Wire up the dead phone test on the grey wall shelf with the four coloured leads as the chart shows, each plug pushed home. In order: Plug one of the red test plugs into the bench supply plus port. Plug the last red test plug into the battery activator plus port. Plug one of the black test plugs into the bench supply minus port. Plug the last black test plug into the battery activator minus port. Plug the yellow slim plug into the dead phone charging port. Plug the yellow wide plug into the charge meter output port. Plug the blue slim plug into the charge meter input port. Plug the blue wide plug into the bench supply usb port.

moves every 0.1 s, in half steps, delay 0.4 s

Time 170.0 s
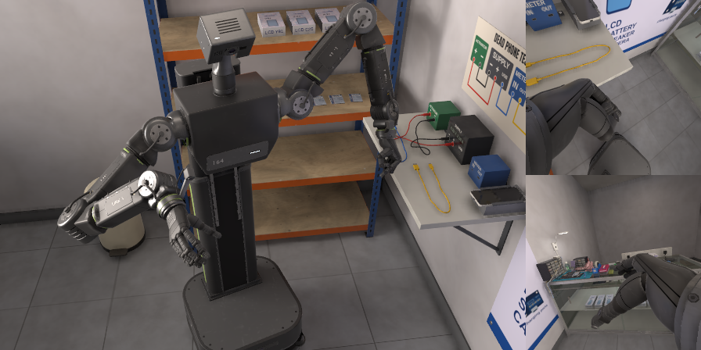C536 R465678434579552469483470406081t513490603i518589604m503590605r489590602l476588586e372704485 L583725553444563447420442515000t518463568i515460605m505463563r492467556l481468550e565620609

hold
hold
Ri499500500m500493500r500498500
Ri497500500m500474495r500479500l501492504
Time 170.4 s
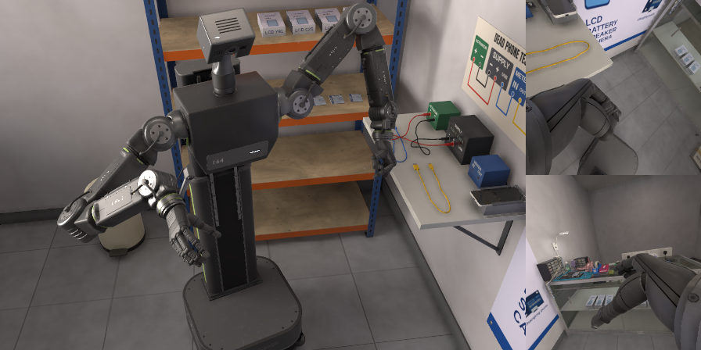C536 R465678434579552469483470406081t513490603i518589604m503590605r489590602l476588586e372704485 L578723549438557446424440524000t518463568i515460605m505463563r492467556l481468550e565621610

Ri496500500m501455478r501453487l503466504
Ri496500500m502456461r502449465l506447487
Rm501473463r502465454l505455465
Rr501489467l503477462
Rr501499485l500496475
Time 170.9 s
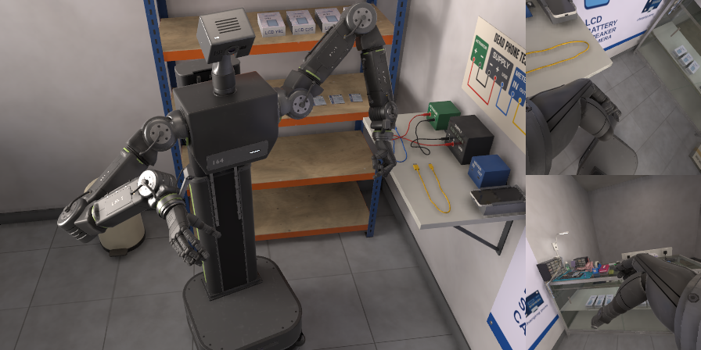C536 R465678434579552469483470406079t513490603i516589604m503573603r489578603l477584588e372704485 L578723549438557446424440524000t518463568i515460605m505463563r492467556l481468550e565621610

Rr500500496l500500493
Rl501500498
R497498500495500504500m500500499l501500498
R492498493484500512500r500500499
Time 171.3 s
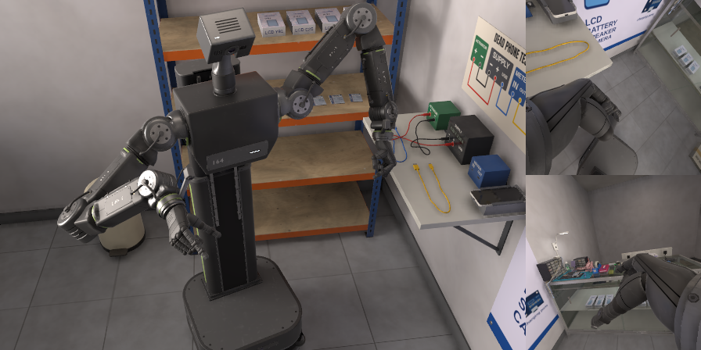C536 R465678434579552469483470406061t513489603i513588604m505537564r491534558l482532556e372704485 L578723549438557446424440524000t518463568i515460605m505463563r492467556l481468550e565621610

R488498484467500526500
R481498479448498541500
R476498473431498561500e460462514
R470500472414496579500e454446519
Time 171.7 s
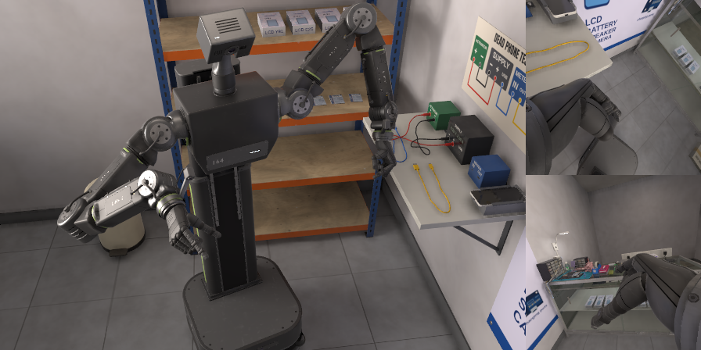C536 R465677434579553468484468407060t513489603i513588604m505537563r492534556l482532551e372704485 L578723549438557446424440524000t518463568i515460605m505463563r492467556l481468550e565621610

R466504473399494598500e447434524
R464512480386490620500e444424532
R463522492376484640500e442412539
R461538503368478659500e444402545
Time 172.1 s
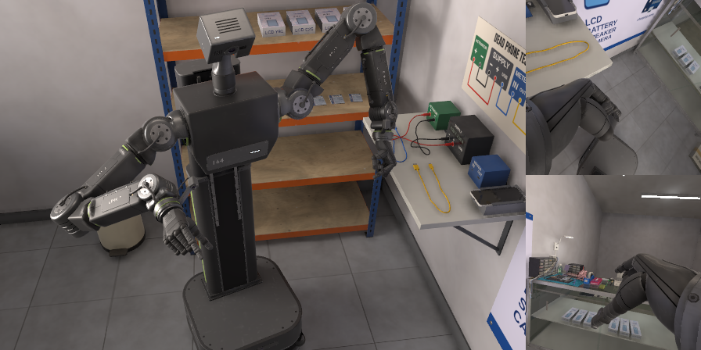C536 R461678429563560451498438422060t513489603i513588604m505537562r492534556l482532550e368700487 L578723549438557446424440524000t518463568i515460605m505463563r492467556l481468550e565621610

R457560517364470675500
R446588528365460690500
R429616539368448700500e465384561
R400640551376434707500e474380567
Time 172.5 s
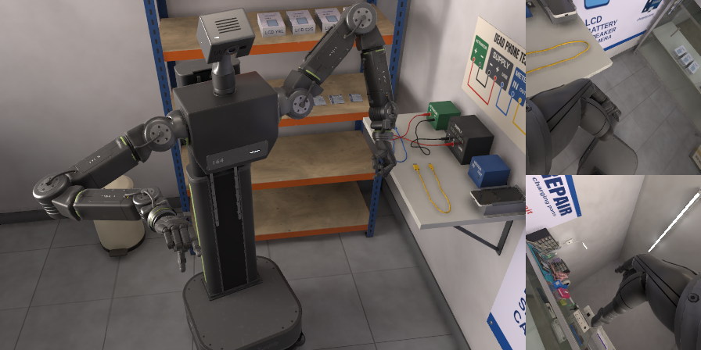C536 R454680424526545415559422477060t513489603i513588604m505537562r492534556l482532550e359688492 L578723549438557446424440524000t518463568i515460605m505463563r492467556l481468550e565621610

R364658560390422708500
R320662569410410708500
R280652581433402702500e506384572
R247624587458398695500e515390573
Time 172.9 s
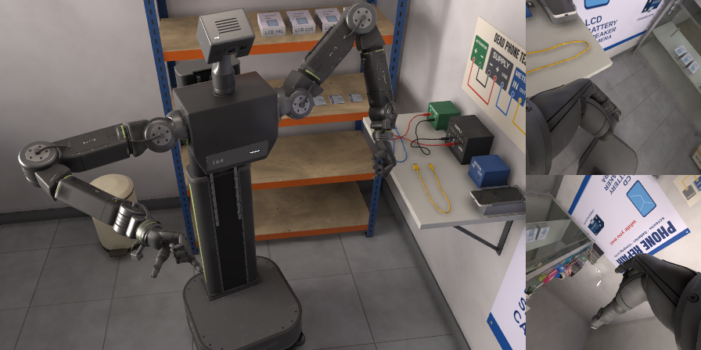C536 R445694429529492404593528526060t513489603i513588604m505537562r492534556l482532550e351669501 L578723549438557446424440524000t518463568i515460605m505463563r492467556l481468550e565621610

R226588593482402683500e524398568
R223548596501410668500e530408563
R236510596517420650500e532422556 L500500500
R263480592528434631500e530434548
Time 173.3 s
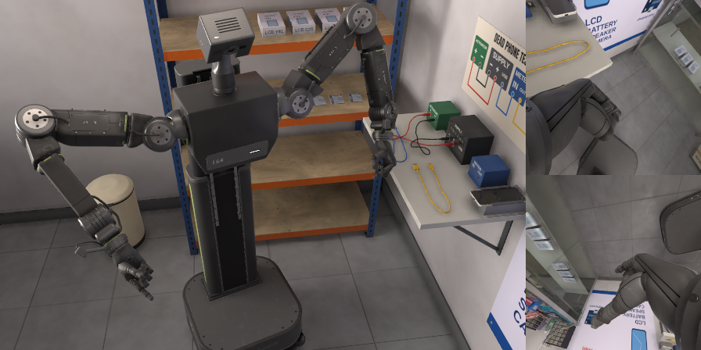C536 R415722443576516437487599510060t513489603i513588604m505537562r492534556l482532550e349649513 L578723549438557446424440524000t518463568i515460605m505463563r492467556l481468550e566621610

R300462580532448610500e528448539
R343454566530462586500e524460530
R389460550524474562500e519472521
R432472531516486539500e512482511
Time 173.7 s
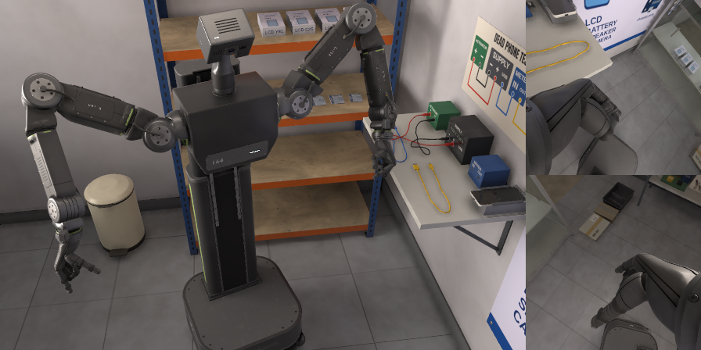C536 R368732461549584475413544479060t513489603i513587604m505537562r492534556l482532550e354632525 L578723549438557446424440524000t518463568i515460605m505463563r492467556l481468550e565621610

R468486515e505492503
Re501498502
R498500501501500502500
hold
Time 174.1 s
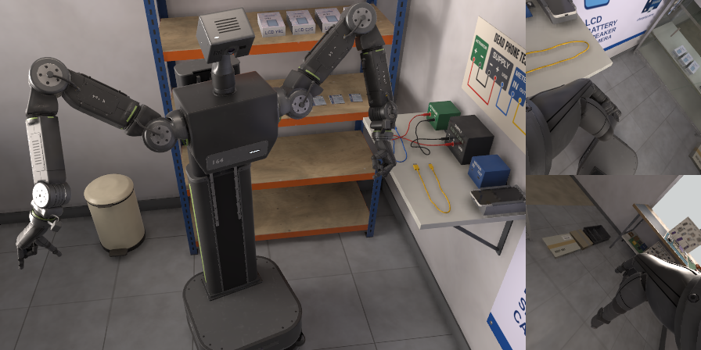C536 R340726473505600498408504462060t513489603i513587604m505537562r492534556l482532550e358624531 L578723549438557446424440524000t518463568i515460605m505463563r492467556l481468550e566621610

R503500500
hold
B500500503
B502499511
B504499521
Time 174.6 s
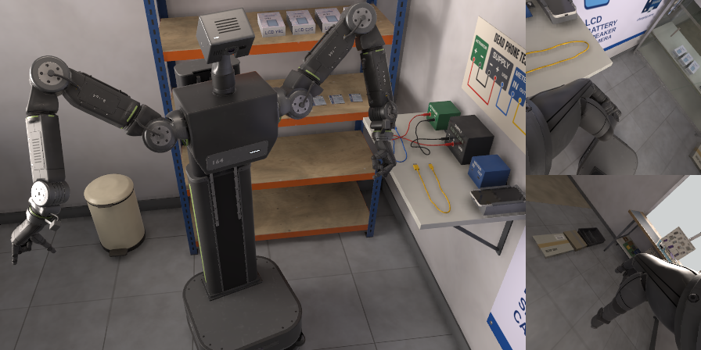C536 R337725474500600500408500460060t513489603i513587604m505537562r492534556l482532550e359623532 L578723549438557446424440524000t518463568i515460605m505463563r492467556l481468550e565621610

B505498531
L502500499 B506498541
B508497551
B510497559
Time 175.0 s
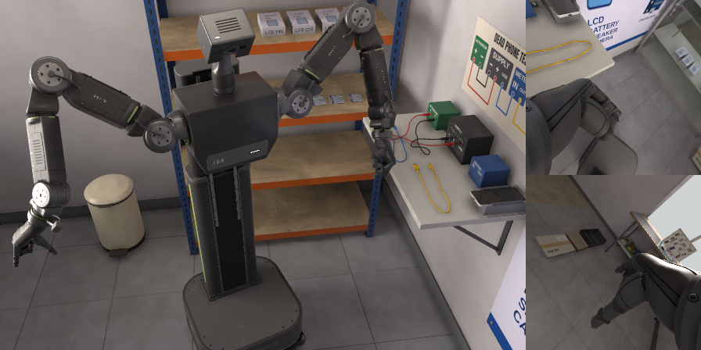C536 R340725471500600500409500458060t513489603i513587604m505537562r492534556l482532550e360623530 L579723552439557445423440523000t518463568i515460605m505463563r492467556l481468550e565621611

B511497565
B512496570
B512496575
B512496578
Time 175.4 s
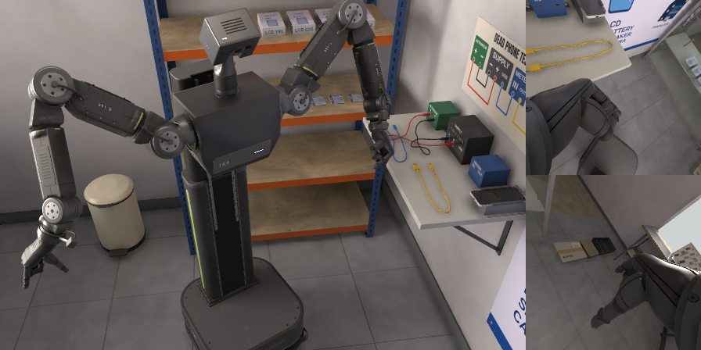C536 R355725452500600500416500446060t513489603i513587604m505537562r492534556l482532550e366623515 L581723564447557437421440512000t518463568i515460605m505463563r492467556l481468550e560621620

B513496579
B513496578
B513496576
B512496573
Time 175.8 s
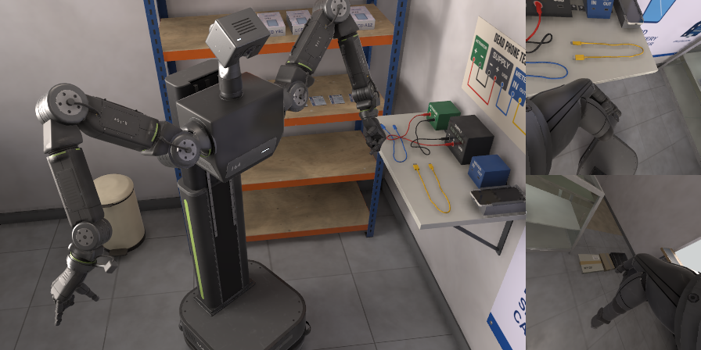C536 R385725426500600500429500429060t513489603i513587604m505537562r492534556l482532550e381623491 L581723585462557427420440494000t518463568i515460605m505463563r492467556l481468550e548621635

B511497569
B510497563
B509497555
B508498547
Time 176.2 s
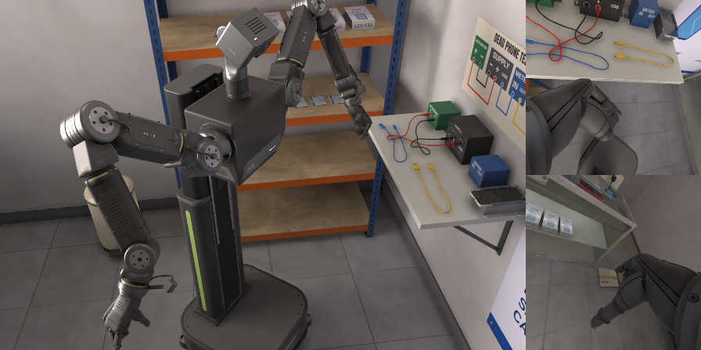C536 R422725407500600500448500415060t513489603i513587604m505537562r492534556l482532550e404623469 L575723607480557420424440476000t518463568i515460605m505463563r492467556l481468550e532621648

B506498538
B504498528
B503499517
B501500508
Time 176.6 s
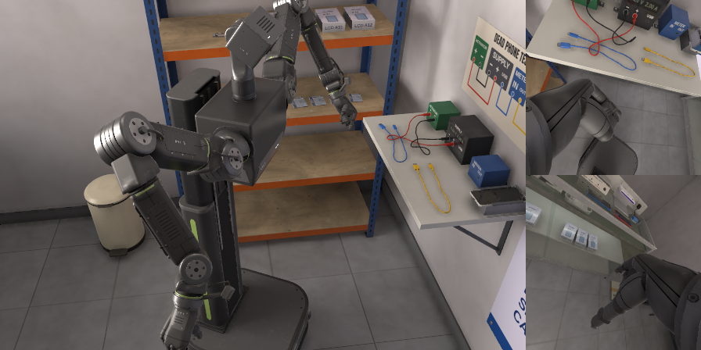C536 R454725398500600500464500407060t513489603i513587604m505537562r492534556l482532550e425623455 L568723623495557418429440462000t518463568i515460605m505463563r492467556l481468550e517621656

B500500507
B501499514
B502499524
B502499535
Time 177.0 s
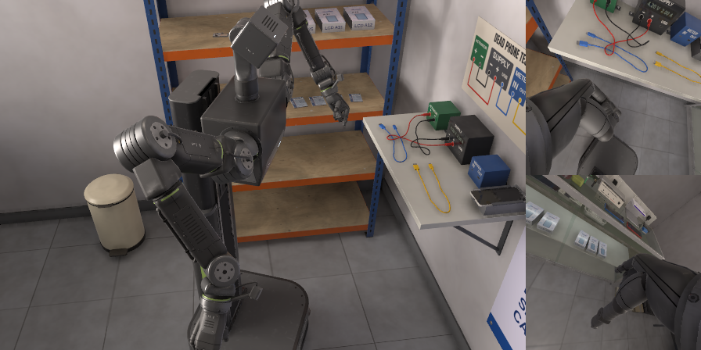C536 R467725396500600500471500404060t513489603i513587604m505537562r492534556l482532550e436623450 L564723629501557418432440457000t518463568i515460605m505463563r492467556l481468550e510621658

B502498545
B503498553
B504498560
B504497567
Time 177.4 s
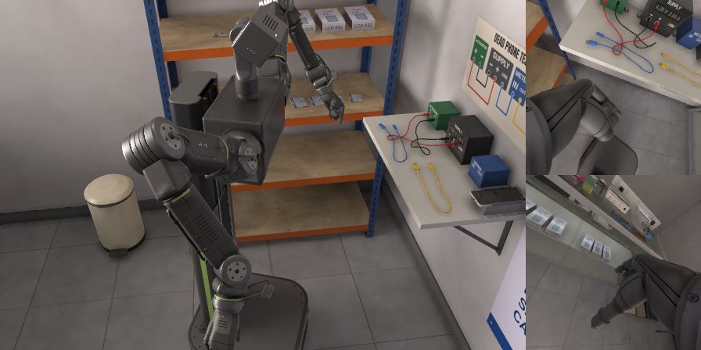C536 R476725396500600500477500403060t513489603i513587604m505537562r492534556l482532550e441623448 L560723634506557418435440454000t518463568i515460605m505463563r492467556l481468550e505621660

B504497572
B504497576
B505497578
B505497580
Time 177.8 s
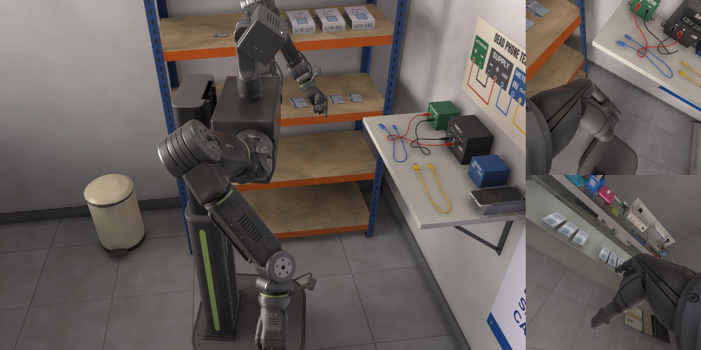C536 R504725398500600500494500400060t513489603i513587604m505537562r492534556l482532550e459623444 L546723647520557420444440443000t518463568i515460605m505463563r492467556l481468550e489621663

B505497579
B504497577
B504497573
B504498569
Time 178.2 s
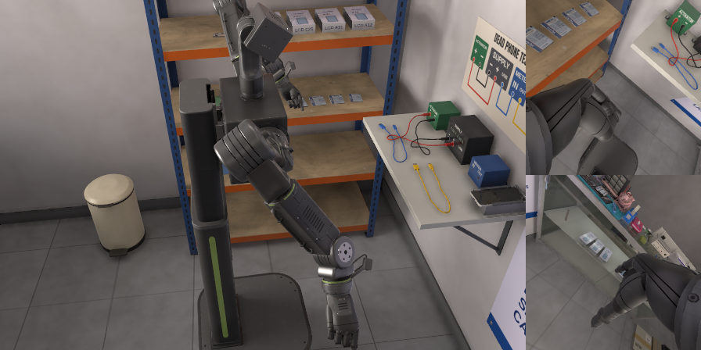C536 R541725409500600500517500401060t513489603i513587604m505537562r492534556l482532550e486623443 L525723660538557427458440432000t518463568i515460605m505463563r492467556l481468550e466621662

B504498563
B503498555
B503498547
B502498538
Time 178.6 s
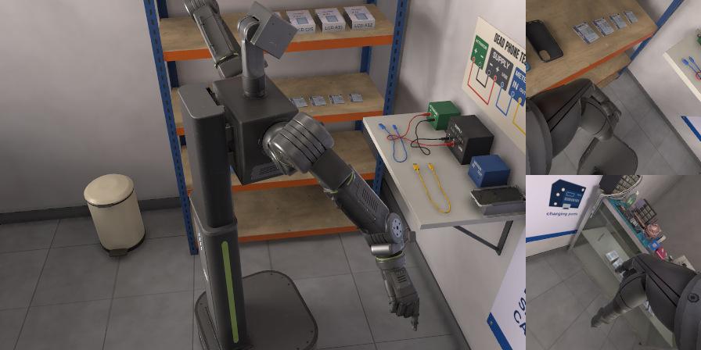C536 R574725427500600500539500408060t513489603i513587604m505537562r492534556l482532550e514623448 L501723668553557438475440424000t518463568i515460605m505463563r492467556l481468550e442621657

B501499529
B501500519
hold
B501500506
